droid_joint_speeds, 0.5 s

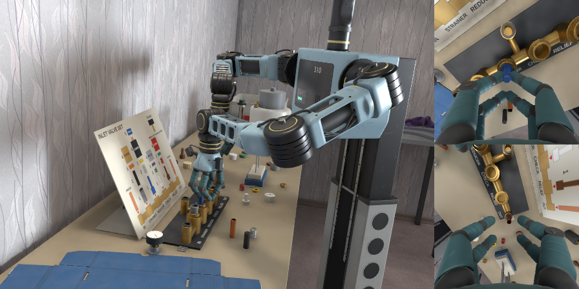R joints 85 63 -97 136 -100 84 -57, 332 -186 981, 0 0 -100, 66 -75 0, 34, tips 19 -26 131, 19 25 131, -19 26 131, -19 -26 131. L joints 63 16 -85 94 -116 88 -72, 409 -11 897, 0 -1 -100, -86 -51 0, 6, tips 19 11 130, 19 -11 130, -19 -6 128, -19 5 128. Torso joints 768. Base. Camera 721 1080 1348, -28 -93 -25, -96 27 7

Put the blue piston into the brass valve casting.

[-0.03, -0.10, -0.01, -0.01, -0.04, -0.01, 0.09, 0.73, 0.000, 0.002, 0.001, 0.000, 0.005, 0.001, 0.000, 0.002, 0.001, 0.000, -0.002, 0.001, 0.03, 0.01, 0.03, 0.04, 0.03, 0.04, 0.01, 0.76, 0.000, 0.045, 0.010, 0.000, -0.059, 0.019, 0.000, -0.052, 0.016, 0.000, 0.053, 0.016, 0.000, 0.000, 0.000, 0.000]
